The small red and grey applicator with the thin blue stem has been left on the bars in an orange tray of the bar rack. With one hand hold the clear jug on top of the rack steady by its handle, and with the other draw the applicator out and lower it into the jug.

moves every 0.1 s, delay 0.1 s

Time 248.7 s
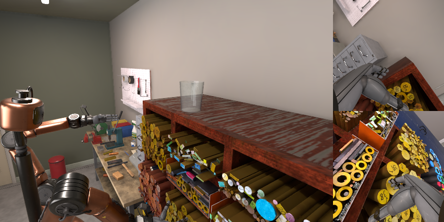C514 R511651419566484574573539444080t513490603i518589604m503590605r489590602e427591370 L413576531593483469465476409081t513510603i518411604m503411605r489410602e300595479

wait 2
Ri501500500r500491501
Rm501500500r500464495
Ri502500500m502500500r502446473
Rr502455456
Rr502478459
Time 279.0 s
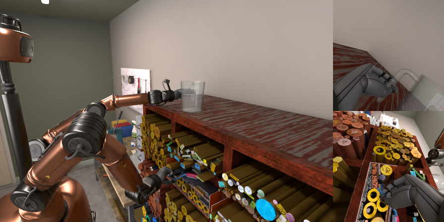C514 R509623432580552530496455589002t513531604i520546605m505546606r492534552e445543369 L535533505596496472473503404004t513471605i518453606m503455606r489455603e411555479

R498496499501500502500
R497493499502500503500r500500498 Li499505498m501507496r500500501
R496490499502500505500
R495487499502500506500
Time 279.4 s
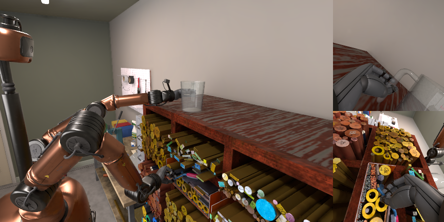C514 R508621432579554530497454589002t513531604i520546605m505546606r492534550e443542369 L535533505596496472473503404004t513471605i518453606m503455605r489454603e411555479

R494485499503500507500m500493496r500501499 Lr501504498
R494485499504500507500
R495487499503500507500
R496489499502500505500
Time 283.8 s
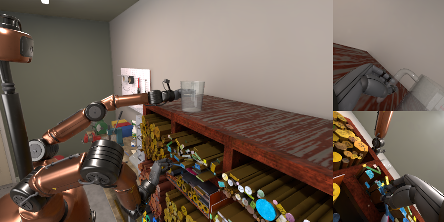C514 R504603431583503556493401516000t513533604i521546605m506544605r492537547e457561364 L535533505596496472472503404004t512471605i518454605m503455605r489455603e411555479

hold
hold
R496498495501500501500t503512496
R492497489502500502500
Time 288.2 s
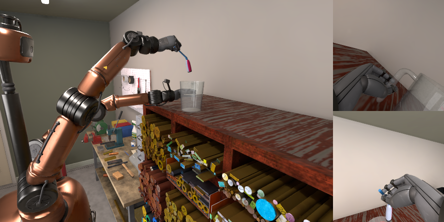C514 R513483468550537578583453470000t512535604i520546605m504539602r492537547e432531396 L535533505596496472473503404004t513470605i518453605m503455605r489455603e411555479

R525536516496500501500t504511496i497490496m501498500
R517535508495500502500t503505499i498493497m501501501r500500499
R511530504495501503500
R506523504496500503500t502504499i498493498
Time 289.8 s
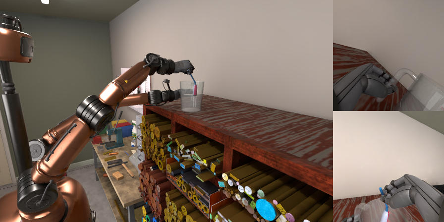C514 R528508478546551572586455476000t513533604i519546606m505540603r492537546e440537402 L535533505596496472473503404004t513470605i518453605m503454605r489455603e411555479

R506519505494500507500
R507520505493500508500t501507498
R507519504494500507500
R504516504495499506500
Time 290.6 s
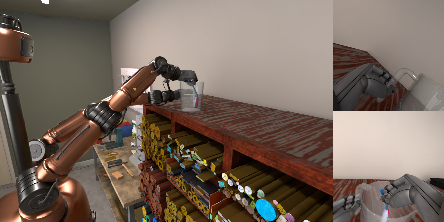C514 R532522481535568564593468482000t512533604i520545605m505539603r492537546e443545415 L535533505596496472473503404004t513470605i518453606m503455605r489455603e411555479

R500503500
R500502500499500500500
R500502500
hold
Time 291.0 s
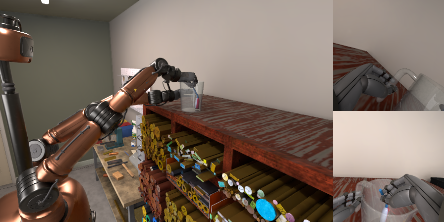C514 R532524481535569563593469483000t512533604i520545605m505539603r492537546e444545415 L535533505596496472473503404004t512470605i518453606m503455605r489455603e411555479

hold
hold
Rt500499500i500504500m499504500
Rt501500500i499504500
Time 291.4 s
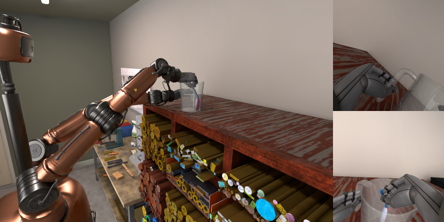C514 R532525481535569563594469483000t512533604i520545605m505539603r492537546e444545415 L535533505596496472472503404004t513470605i518453606m503455605r489455603e411555479

Rt500501500i499504500m499504500
Rt500501500i499504500m499504500
Ri501504500m500504500
Ri501504500m500504500
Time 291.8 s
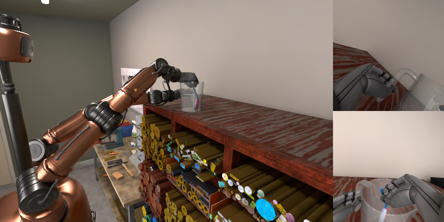C514 R532525481535569563593469483001t512533604i519550605m504544603r492537546e444545415 L535533505596496472472503404004t513470605i518453606m503455605r489455603e411555479

Ri500504500m500505501
Ri499504500m500505501
Ri498505500m500506501
Ri499506500m500506501
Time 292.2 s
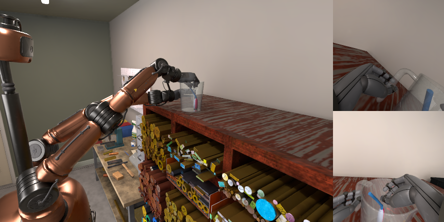C514 R532525481535569563593469483006t512533604i519555605m504549603r492537546e444545415 L535533505596496472472503404004t513470605i518453606m503455605r489455603e411555479

Ri499505500m500506501
Rm500506501
R499499500m500506501 Lt501489496i499505498m501504498
R499494499501500499500 Lt500496499i500502499m500502499r500501500
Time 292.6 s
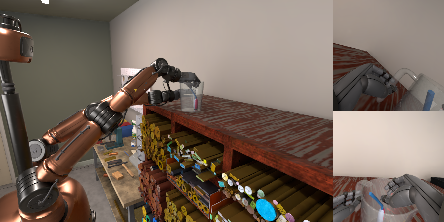C514 R532525481535569563594469483013t512533604i518561605m504556605r492537546e444545415 L535533505596496472472503404004t513470605i518453606m503455605r489455603e411555479

R498488498502500498500 Lt500501500i500499500m500499500r500499500
R495483496504500496500 Lt500503500i500496500m499497500r500496500
R493479493505500494500 Lt500504500i500494500m500495500
R491473485507500492500 Lt500511499i500488500m500487500r501488499
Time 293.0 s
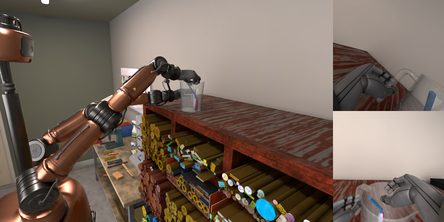C514 R531520481537566565592467482015t512533604i518561605m504560605r492537546e443544413 L535533505596496472472503404007t513473605i518452605m503453605r489454603e411555479

R487470478508500491500 Lt500508499i500491500m500489500r500491499
R482478468506500493500 Lt500505499
R479488462503500496500 L498499499r500496500
R478494459502500498500 L494498500501500499500t500499500
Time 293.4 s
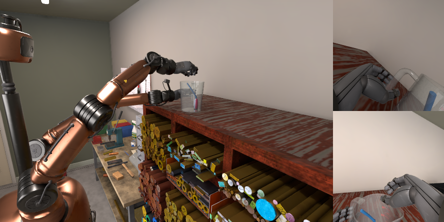C514 R527509472544555571588458478015t512533604i518561605m504560605r492537546e438535396 L535533505596496472472502404027t513481604i518442605m503442605r489443602e411555479

R478497459 L488498503r500498500
R480499461501500500500 L482499506
R481499465501500499500 L479501506
R482498467 L473500506
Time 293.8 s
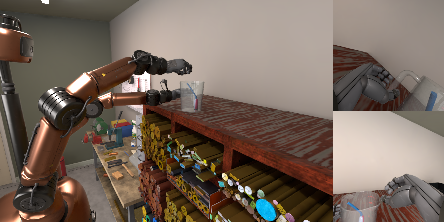C514 R518507454546552572587456476015t512533604i518561605m504560605r492537546e424527377 L531533506596496472473503404026t513480604i518442605m503441605r490441602e407548478

R483498468 L464499506
R486498471500500500500 L454497502
R488498475501501499500 L448497496500501500500
R492498484 L446497493
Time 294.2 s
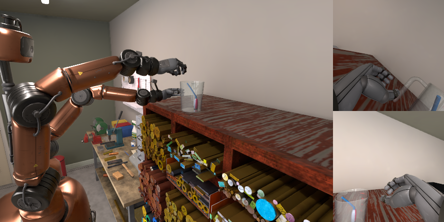C514 R511506441546551573586455476015t512533604i518561605m504560605r492537546e409523370 L516533509596495473473503404026t513480604i518441605m503441605r489441602e390536486

R497499493500500500500 L446498492
L449499494
L454499496
L462499497
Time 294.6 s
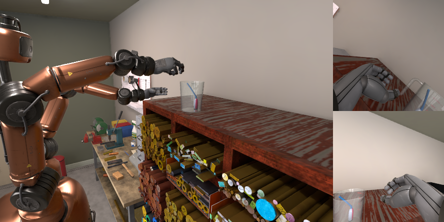C514 R508506436547550573586455476015t512533604i518561605m504560605r492537546e404522369 L493532506596495472472503404026t513480604i518441605m503441605r489441602e368526489

L470499496
L481499497
hold
L500500500
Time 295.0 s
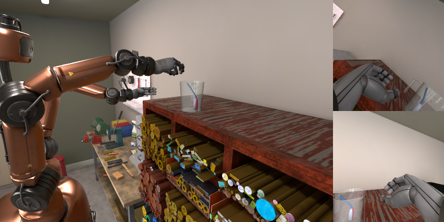C514 R508506437547550573586455476015t512533604i518561605m504560605r492537546e405522369 L479532505596495472472503404026t513480604i518441605m503441605r489441602e355523489

hold
hold
R499500500
hold
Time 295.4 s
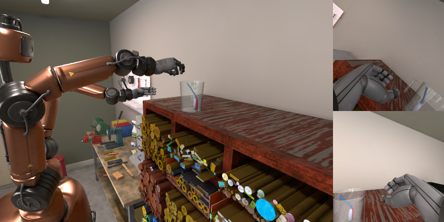C514 R509506437547550573586455476015t512533604i518561605m504560605r492537546e405522369 L480532505596495472472502404026t513480604i518441605m503441605r489441602e354523489

hold
hold
hold
hold
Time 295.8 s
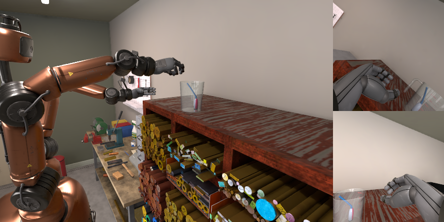C514 R509506437547550573586455476015t512533604i518561605m504560605r492537546e404522369 L479532505596495472472502404026t513480604i518441605m503441605r489441602e354523489

hold
hold
hold
hold
